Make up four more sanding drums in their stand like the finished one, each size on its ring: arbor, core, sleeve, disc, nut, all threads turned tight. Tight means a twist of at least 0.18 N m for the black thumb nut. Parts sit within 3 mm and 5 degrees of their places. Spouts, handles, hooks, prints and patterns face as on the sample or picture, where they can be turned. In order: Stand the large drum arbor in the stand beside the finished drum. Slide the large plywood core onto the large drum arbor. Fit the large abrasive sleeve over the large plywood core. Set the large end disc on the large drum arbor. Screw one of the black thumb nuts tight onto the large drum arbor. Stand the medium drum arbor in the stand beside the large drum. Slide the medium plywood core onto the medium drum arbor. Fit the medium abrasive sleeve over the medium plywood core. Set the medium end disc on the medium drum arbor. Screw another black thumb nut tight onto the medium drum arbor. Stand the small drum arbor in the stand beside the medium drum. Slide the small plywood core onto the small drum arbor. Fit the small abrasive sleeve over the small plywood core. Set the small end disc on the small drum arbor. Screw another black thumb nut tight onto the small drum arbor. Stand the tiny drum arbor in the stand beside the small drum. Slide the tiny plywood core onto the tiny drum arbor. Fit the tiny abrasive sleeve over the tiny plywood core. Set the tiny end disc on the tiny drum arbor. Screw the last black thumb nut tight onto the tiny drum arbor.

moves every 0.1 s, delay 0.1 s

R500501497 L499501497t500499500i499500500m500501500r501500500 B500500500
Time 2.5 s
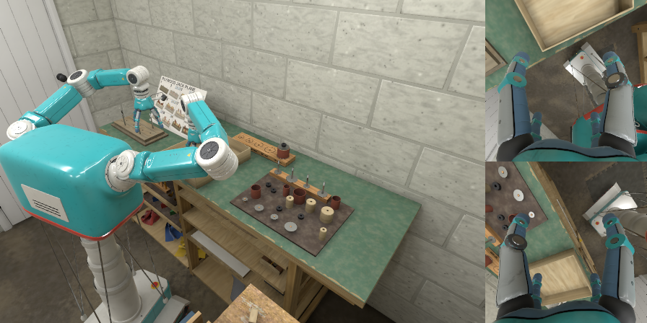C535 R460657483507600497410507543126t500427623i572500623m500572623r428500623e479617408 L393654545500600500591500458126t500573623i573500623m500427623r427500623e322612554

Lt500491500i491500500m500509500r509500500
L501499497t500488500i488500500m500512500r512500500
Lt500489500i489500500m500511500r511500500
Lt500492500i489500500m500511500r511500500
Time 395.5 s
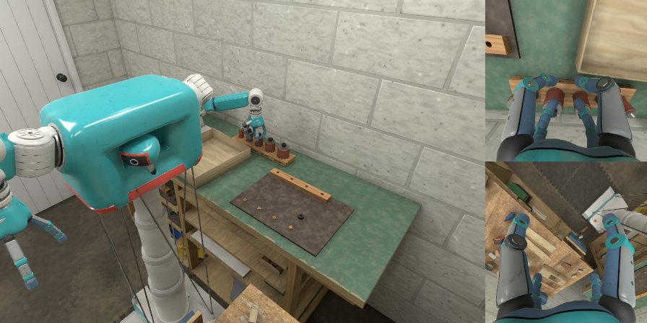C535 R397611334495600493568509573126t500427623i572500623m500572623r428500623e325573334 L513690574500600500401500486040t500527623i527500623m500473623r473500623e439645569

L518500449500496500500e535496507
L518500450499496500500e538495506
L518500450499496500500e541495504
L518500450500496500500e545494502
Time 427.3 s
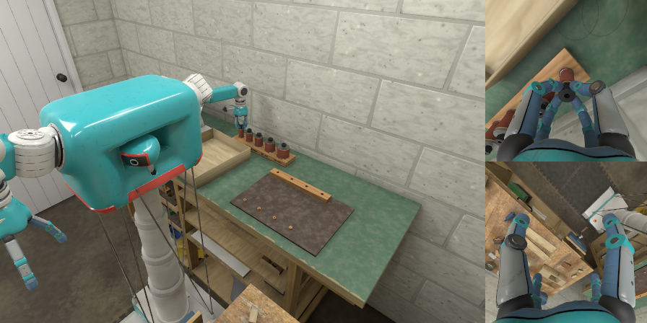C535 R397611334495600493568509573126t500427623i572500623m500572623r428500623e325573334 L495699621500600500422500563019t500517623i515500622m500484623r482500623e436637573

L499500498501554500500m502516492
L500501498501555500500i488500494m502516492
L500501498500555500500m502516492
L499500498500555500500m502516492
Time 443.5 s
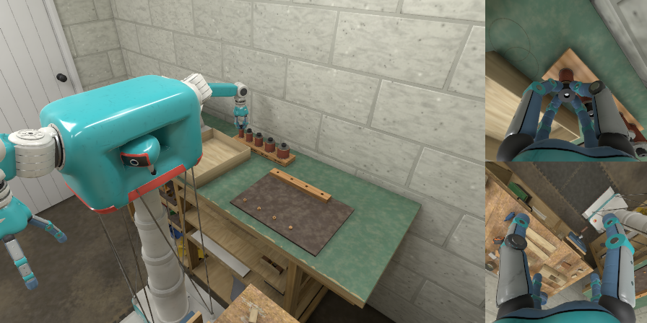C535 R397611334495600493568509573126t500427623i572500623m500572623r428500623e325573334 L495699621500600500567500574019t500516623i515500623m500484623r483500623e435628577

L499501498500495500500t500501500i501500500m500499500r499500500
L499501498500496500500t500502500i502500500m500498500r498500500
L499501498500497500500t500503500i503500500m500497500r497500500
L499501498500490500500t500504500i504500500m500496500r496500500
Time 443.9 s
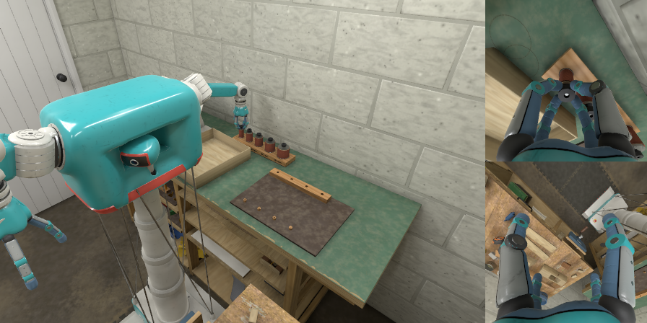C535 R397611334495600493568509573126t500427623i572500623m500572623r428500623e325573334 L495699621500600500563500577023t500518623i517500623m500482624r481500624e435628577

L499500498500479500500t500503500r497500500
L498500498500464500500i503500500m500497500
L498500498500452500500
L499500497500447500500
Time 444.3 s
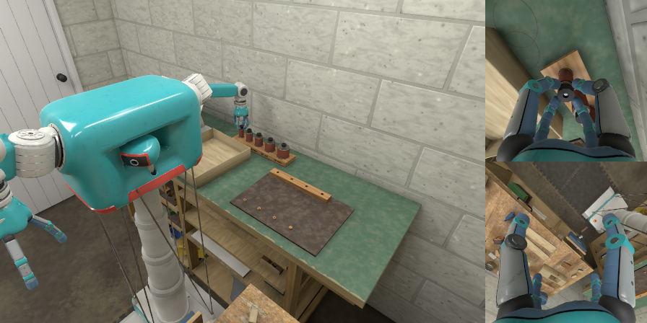C535 R397611334495600493568509573126t500427623i572500623m500572623r428500623e325573334 L495699621500600500536500593030t500522623i521500623m500478624r478500623e435629576

L499500497500446500500i501500500
L499500498500445500500e522517497
L499501498499445500500m500500499
L499501498499445499500
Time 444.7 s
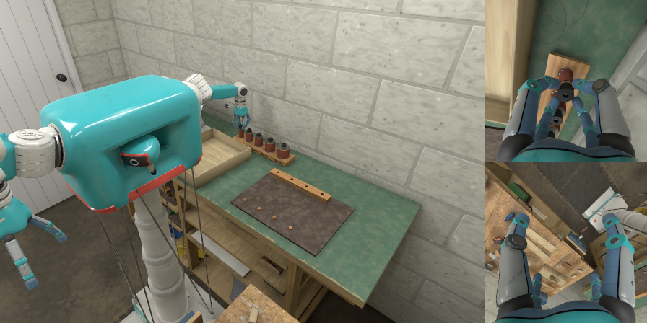C535 R397611334495600493568509573126t500427623i572500623m500572623r428500623e325573334 L495699621500600500456500590031t500522623i522500623m500478624r478500623e435634575

L499500498500445500500
L499500497500446500500
L499500498500446500500
L499500498499445500500
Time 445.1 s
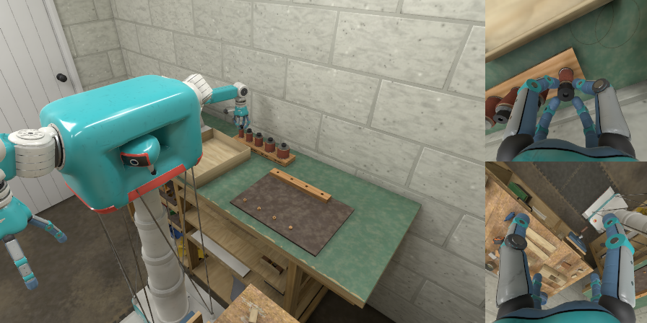C535 R397611334495600493568509573126t500427623i572500623m500572623r428500623e325573334 L495699621500600500408500538030t500522623i522500623m500478623r478500623e436639572

L499500498499445500500
L499501498500445500500
L499500498500446500500e526514496
L499500498500445500500
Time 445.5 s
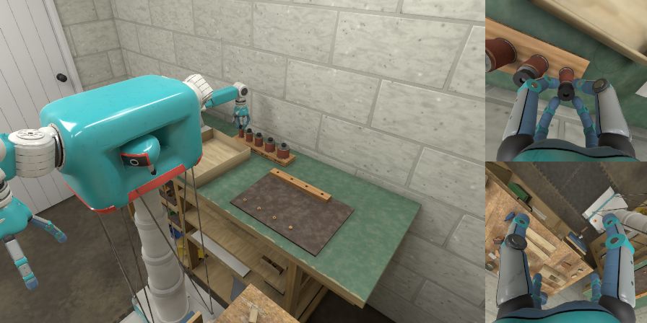C535 R397611334495600493568509573126t500427623i572500623m500572623r428500623e325573334 L495699621500600500414500449031t500522623i522500623m500478623r478500623e438644569

L500500497500445499500
L499500498500446499500
L499500498499446500500
L499500498499445500500
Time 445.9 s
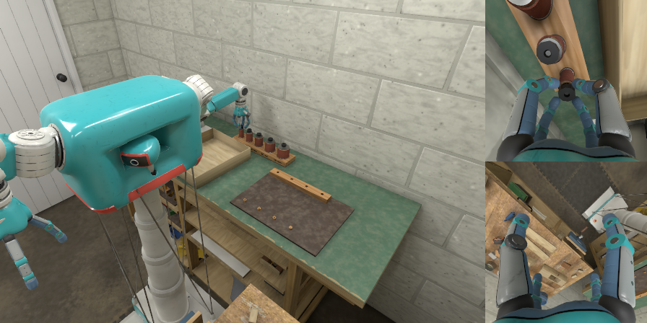C535 R397611334495600493568509573126t500427623i572500623m500572623r428500623e325573334 L495699621500600501479501402031t500522623i522500623m500478623r478500623e442651565

L500500498500445500500
L500500498500446500500
L499499498500446499500
L499499498500445499500
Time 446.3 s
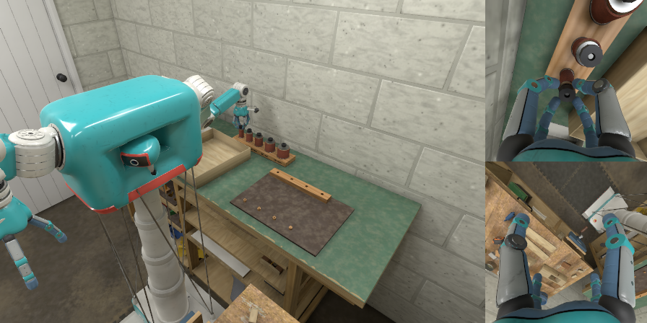C535 R397611334495600493568509573126t500427623i572500623m500572623r428500623e325573334 L495699621500600500558500419031t500522623i522500623m500478623r478500623e448656562

L499500498500449500500
L500500499500469500500
L499500499500489500500
hold
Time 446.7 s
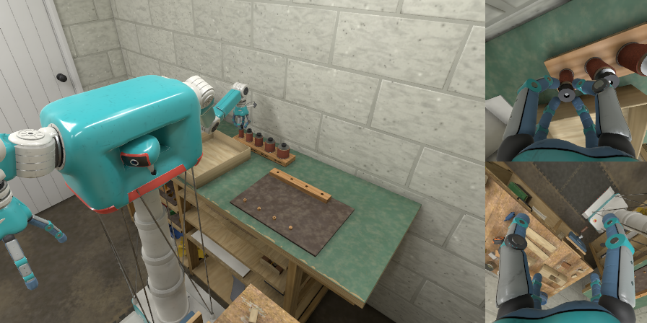C535 R397611334495600493568509573126t500427623i572500623m500572623r428500623e325573334 L495699621500600500596500472031t500522623i522500623m500478623r478500623e454660558

L499500498
Lt500496500i496500500m500503500r505500500
Lt500495500i495500500m500504500r506500500
Lt500495500i495500500m500504500
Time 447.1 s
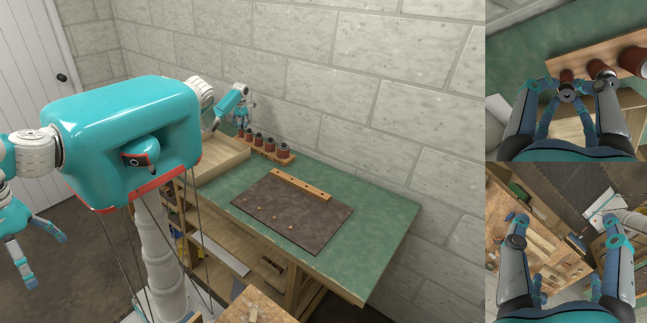C535 R397611334495600493568509573126t500427623i572500623m500572623r428500623e325573334 L495699621500600500597501475030t500521623i522500623m500478623r478500624e455660558

Lt500495500i495500500m500504500r501500499
Lt500500499i495500500m500505500
Lt500499500i499500500m500501500r503500499
Lt500489495i487500493m500514493r518500492
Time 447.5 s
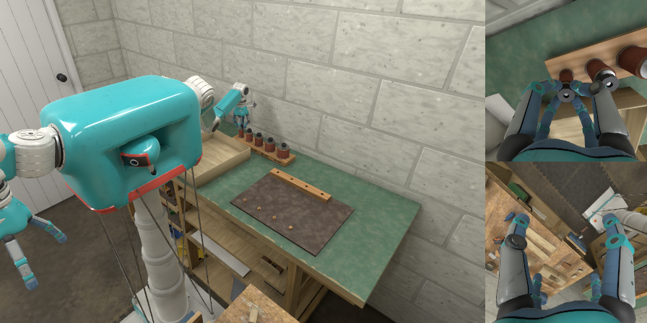C535 R397611334495600493568509573126t500427623i572500623m500572623r428500623e325573334 L495699621500600500597500475023t500517624i517500624m500481623r480500624e455660558

L499501498t500481490i477500485m500523486r528500485
Lt500481489i475500484m500525485r528500484
Lm500524485r527500484
Lm500524485
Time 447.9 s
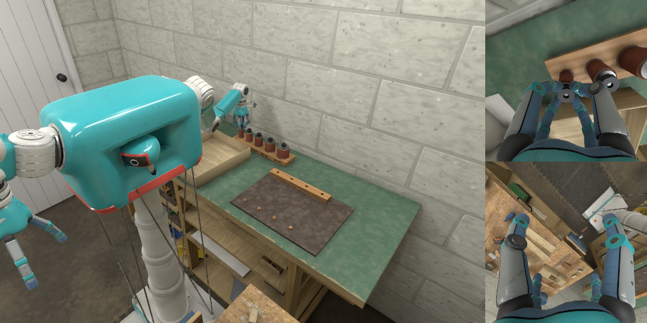C535 R397611334495600493568509573126t500427623i572500623m500572623r428500623e325573334 L495700621500600500597500475019t500516623i515500622m500483622r483500623e455660558

Lt500481489i475500484m500525484r527500483
Li475500483r528500482
L499500498500502500500i474500483m500526484r529500482
L499501498500506500500t500480488i473500482m500527483r529500481
L499501499500514500500r530500481
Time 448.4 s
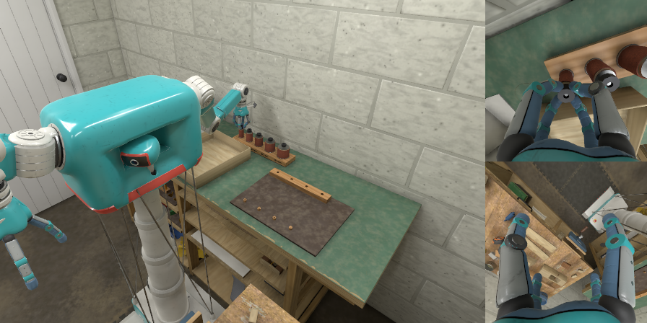C535 R397611334495600493568509573126t500427623i572500623m500572623r428500623e325573334 L495700621499600500597501474019t500515623i515500622m500483622r483500623e455660558

L499502498500524500500t500479487i473500481m500528482r530500480
L499502498500536500500t500477485i470500478m500530479r533500477
L499502498500546500500t500476484i469500476m500532477r534500475
L498502499500550500500i469500477
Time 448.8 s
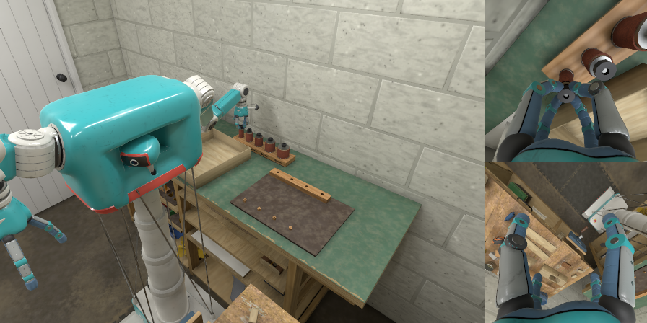C535 R397611334495600493568509573126t500427623i572500623m500572623r428500623e325573334 L495700621499600500581501442018t500515623i515500622m500483622r483500623e451658560

L498502499501551499500
L499502498501551499500
L499502498500550500500
L499502499500550500500
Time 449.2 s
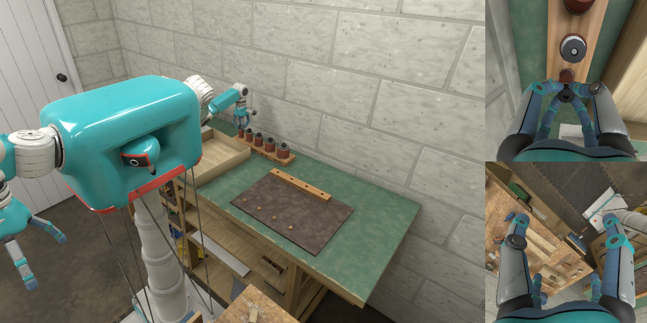C535 R397611334495600493568509573126t500427623i572500623m500572623r428500623e325573334 L495700621500600500510500400018t500515622i514500622m500484622r483500623e445654564

L499502499500551500500
L499502499501551500500
L499502499501550500500
L499502498500551500500
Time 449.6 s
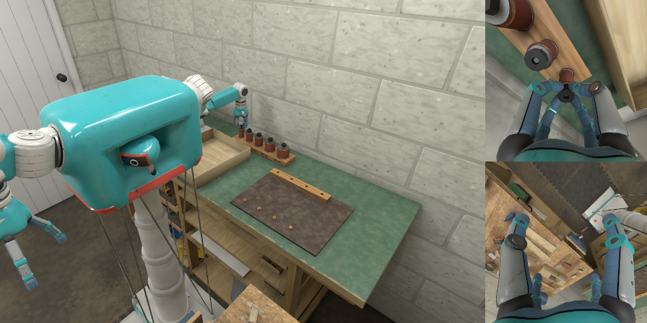C535 R397611334495600493568509573126t500427623i572500623m500572623r428500623e325573334 L495700621500600500439500421018t500515622i514500622m500484622r483500623e440648567

L499502499500551500500
L499502499500551499500
L499502499500551499500
L500502499501551500500
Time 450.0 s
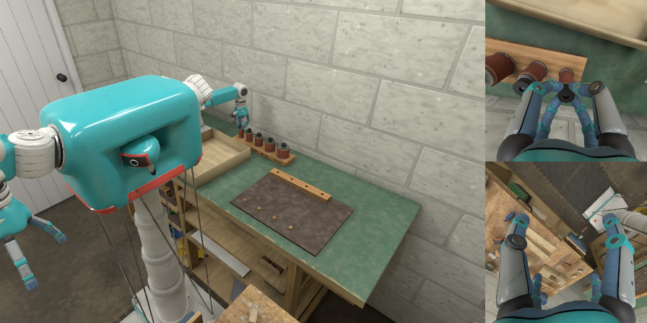C535 R397611334495600493568509573126t500427623i572500623m500572623r428500623e325573334 L495700621500600500401500485018t500515622i515500622m500484622r483500623e437642571

L500502499501548500500
L500502499500530500500
L500502499500511499500
hold
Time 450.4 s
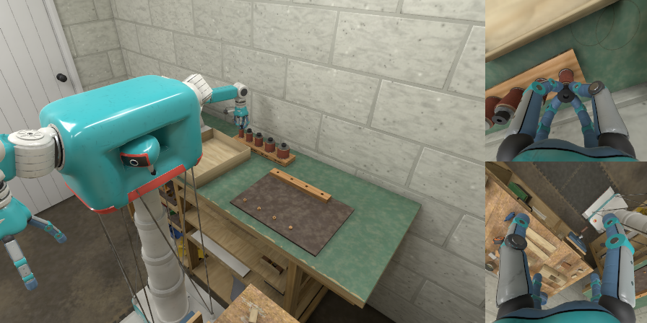C535 R397611334495600493568509573126t500427623i572500623m500572623r428500623e325573334 L494700621500600500408500538018t500515622i515500622m500484622r484500622e436637573

L500502499500501500500m499532477r533500477
hold
hold
L500502498500518499500e520502503
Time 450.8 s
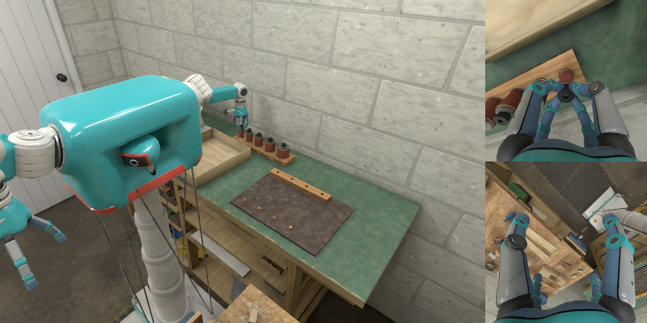C535 R397611334495600493568509573126t500427623i572500623m500572623r428500623e325573334 L494700621500600500408500539018t500515622i515500622m500484622r484500623e436637573

L500502498500536499500
L500502498500543500500
L500502498501544500500
L500502498501544500500
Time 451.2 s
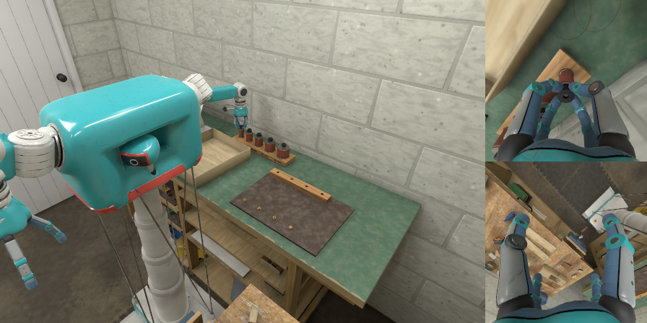C535 R397611334495600493568509573126t500427623i572500623m500572623r428500623e325573334 L494700621500600499437500578018t500515622i515500622m500484622r484500623e435635574

L500502498500545500500
L500502498500544500500
L499502497500540500500
L500502497500525500500
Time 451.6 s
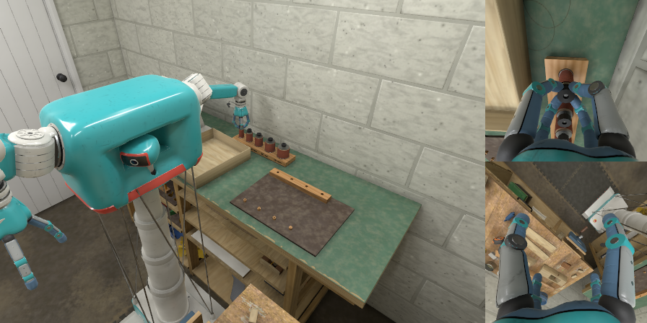C535 R397611334495600493568509573126t500427623i572500623m500572623r428500623e325573334 L495700621500600500497500600018t500515622i515500622m500484622r484500623e435631576

hold
hold
hold
hold
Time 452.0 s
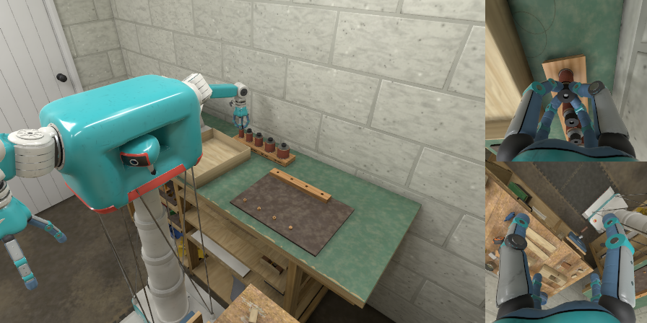C535 R397611334495600493568509573126t500427623i572500623m500572623r428500623e325573334 L495700621499600500511500599018t500515622i515500622m500484622r484500623e435630576

L499501497500497499500t500488493i482500490m500518490r518500490
L499500497500494499500t500499500i499500500m500501500r501500500
L499500497500495500500t500501500i501500500m500499500r499500500
Lt500502500i502500500m500498500r498500500
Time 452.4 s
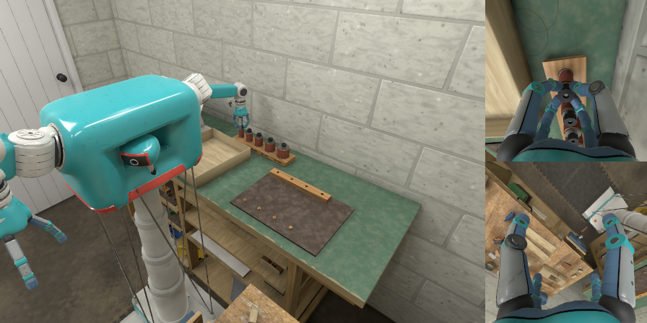C535 R397611334495600493568509573126t500427623i572500623m500572623r428500623e325573334 L495699621500600500506500600020t500516623i516500623m500482623r482500623e435630576

Lt500502499i502500499m500497499r498500499
Lt500502499
Li502500500m500499500
L499500498i501500500r499500500
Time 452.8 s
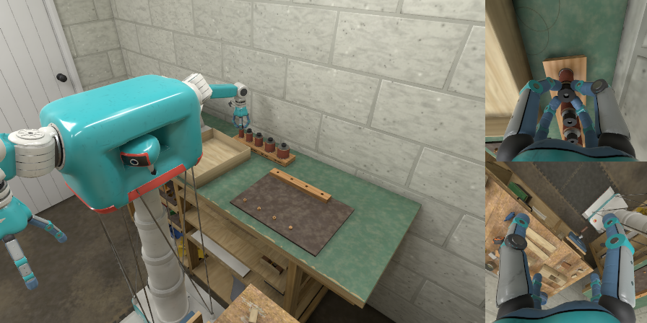C535 R397611334495600493568509573126t500427623i572500623m500572623r428500623e325573334 L495699621500600500505500600025t500519622i518500622m500480622r480500623e435630576

Lt500498501i498500501m500501501r503500501
L499500498m500503501
Lt500497501i497500501r504500501
Lt500496500i501500500m500504500r505500500
L499500498t500501500i501500500m500505500r502500500
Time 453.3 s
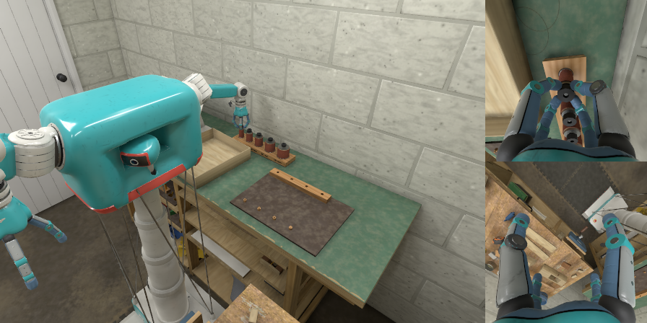C535 R397611334495600493568509573126t500427623i572500623m500572623r428500623e325573334 L495699621500600500505500600022t500517623i518500623m500482623r482500624e435630576

Lt500498499i497500499m500502499r504500498
Lt500494498i491500497m500507497r509500496
Lt500492496i488500495m500509495r511500494
L498500498500499500500t500493497i490500496
L498500498500493500500m500509496r510500495
L499500498500488500500i490500496
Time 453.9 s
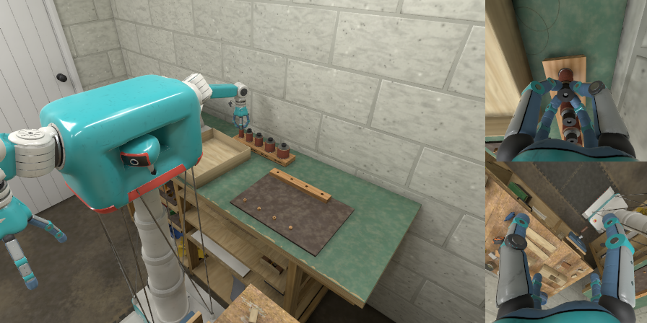C535 R397611334495600493568509573126t500427623i572500623m500572623r428500623e325573334 L495699621500600500505500600020t500516623i517500623m500483623r484500623e435630576

L499500497500491500500t500493497m500510496
Li489500495r511500495
Lm500510495
hold
